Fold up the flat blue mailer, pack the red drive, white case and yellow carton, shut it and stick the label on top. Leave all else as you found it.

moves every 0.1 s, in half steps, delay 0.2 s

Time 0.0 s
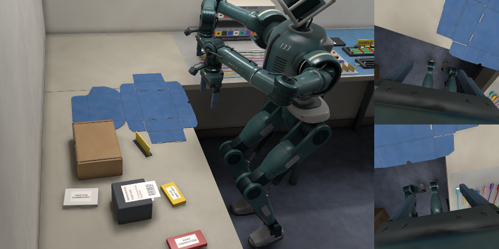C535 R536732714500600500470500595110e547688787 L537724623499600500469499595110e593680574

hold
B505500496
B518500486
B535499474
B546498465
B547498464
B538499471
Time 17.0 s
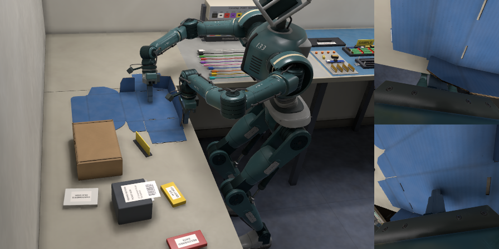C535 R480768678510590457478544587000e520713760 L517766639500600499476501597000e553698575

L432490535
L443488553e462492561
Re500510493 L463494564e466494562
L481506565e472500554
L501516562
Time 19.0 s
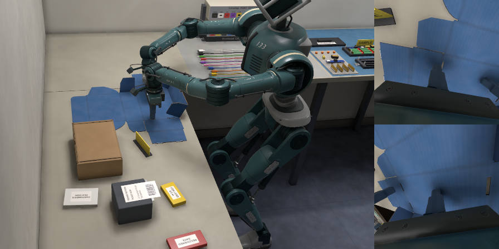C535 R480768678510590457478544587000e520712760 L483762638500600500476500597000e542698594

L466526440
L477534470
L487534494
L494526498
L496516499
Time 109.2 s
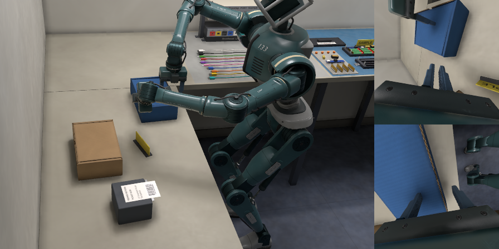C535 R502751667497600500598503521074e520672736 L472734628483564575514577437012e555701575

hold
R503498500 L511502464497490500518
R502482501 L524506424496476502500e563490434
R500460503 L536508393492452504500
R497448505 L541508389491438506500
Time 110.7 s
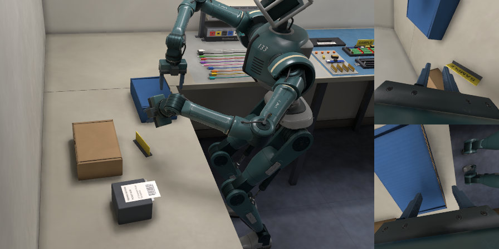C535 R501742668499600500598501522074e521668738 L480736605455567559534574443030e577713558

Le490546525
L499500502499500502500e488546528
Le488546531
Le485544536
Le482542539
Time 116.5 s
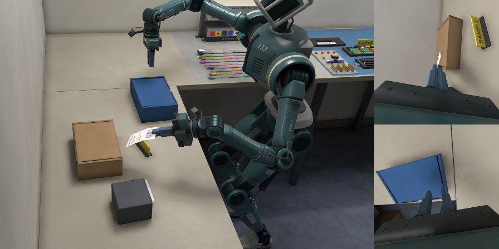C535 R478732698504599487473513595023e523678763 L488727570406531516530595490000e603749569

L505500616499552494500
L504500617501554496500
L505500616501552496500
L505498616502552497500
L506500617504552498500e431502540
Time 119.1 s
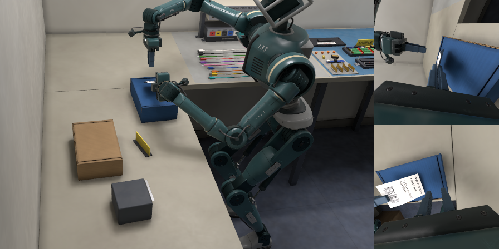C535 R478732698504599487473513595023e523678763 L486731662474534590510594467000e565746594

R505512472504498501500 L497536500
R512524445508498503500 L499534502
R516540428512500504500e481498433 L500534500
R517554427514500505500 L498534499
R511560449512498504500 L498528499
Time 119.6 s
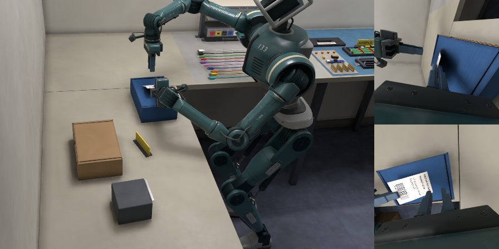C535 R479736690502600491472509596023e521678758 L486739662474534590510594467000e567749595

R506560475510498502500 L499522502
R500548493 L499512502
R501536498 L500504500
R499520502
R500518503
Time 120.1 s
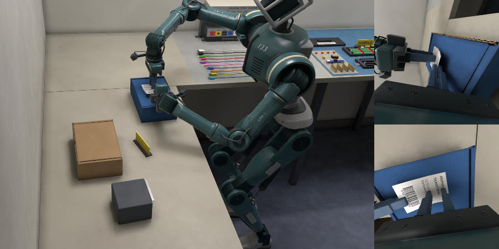C535 R481749680500600500471500596023e518682745 L485745662474534590510594467000e569750596

hold
hold
R500514503 L500488500503500500522
L500482500
R499512504 L501488496
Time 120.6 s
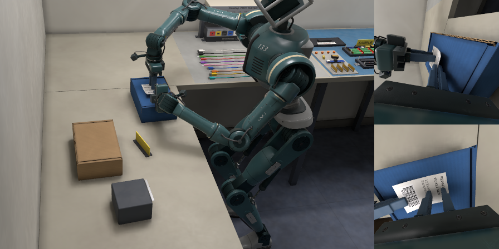C535 R481750680500600499471501596023e518683745 L485745662473535590509594466001e569750595

L502494490
L507494469
R498510506 L514492441
L521484424e522496462
R499508504 L526472413500502500540e525492457
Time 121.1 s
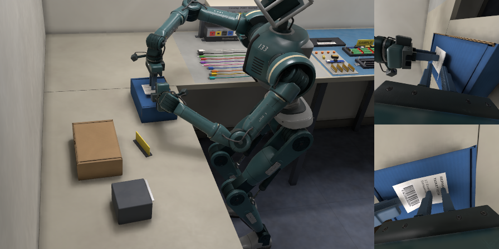C535 R482750680499600499471500596023e518683745 L486742659473534590509594467022e569750594

R499498504 L541456414500502500540e531488449
R500486500 L557442418500500500540e537486443
R506484477 L573432431500500500540
R515492454 L578432445501500498540
R512512465 L566446458501502498540
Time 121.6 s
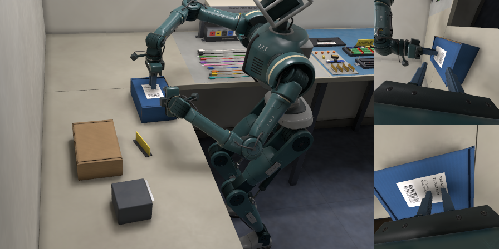C535 R481748680500600500471500596023e518682745 L498730637473534590509594467050e577748581

R505522486 L549460471500502500540
R499516502 L525480488500500500537
R499506502 L507494497
R499496502
R500486497
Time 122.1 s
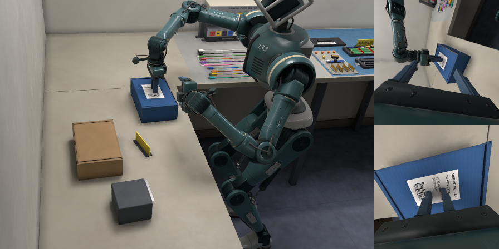C535 R483750674500600500471500596023e517683740 L511720628473534590509594467095e586744571

R507486476
R515494454
R512512462
R505520486 L500500500
R499516502
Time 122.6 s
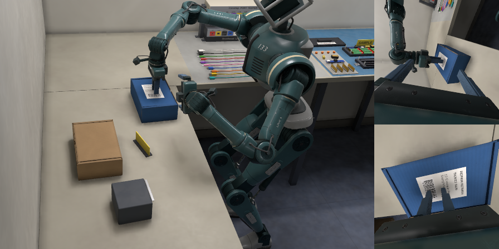C535 R485748668500600500471500596023e517682736 L511720628473534590509594467110e586744571

R499506502
R499494502e502492501
R499476504500500500540e503478502
R504442515500500500540
R513420534500500500540
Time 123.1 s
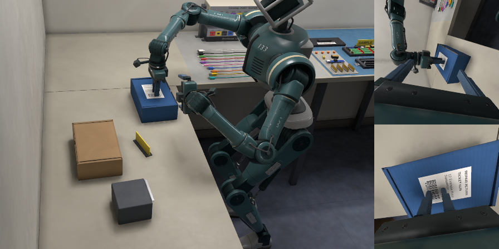C535 R485749667500600500471500596024e517683734 L511720628473534590509594467110e586744571

R520424563500500500540
R527440587500500500540
R532454598500500500540
R534456602501500498540
R533458603501500498537
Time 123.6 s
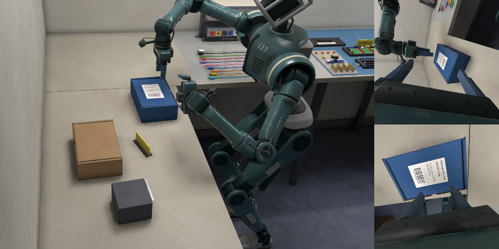C535 R490732682499600500471500596068e520673748 L511720628473534590509594467110e586744571

R532462598e543486591
R526468582
R519478557
R510490531
hold
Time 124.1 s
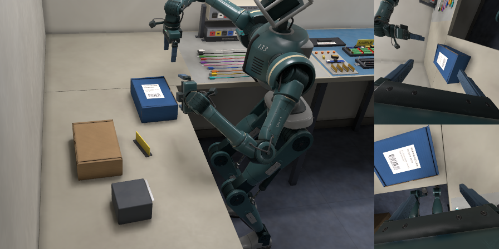C535 R498721707499600500471500596110e530669773 L511719628473534590509594467110e586744571

hold
hold
R500500500
hold
hold
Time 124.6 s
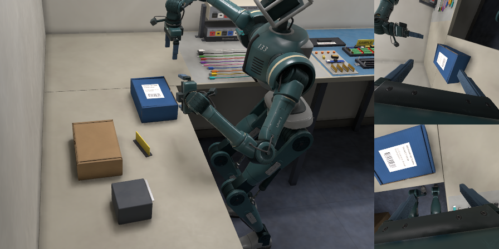C535 R499721709500600500471500596110e532670776 L511720628473534590509594467110e586744571

hold
hold
hold
hold
hold
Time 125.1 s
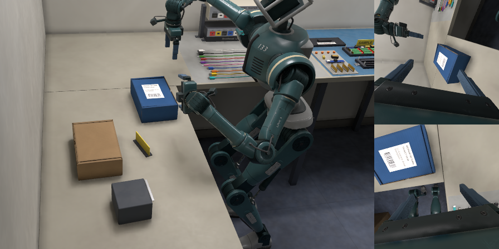C535 R499721709500600500471500596110e532670776 L511720628473534590509594467110e586744571

done
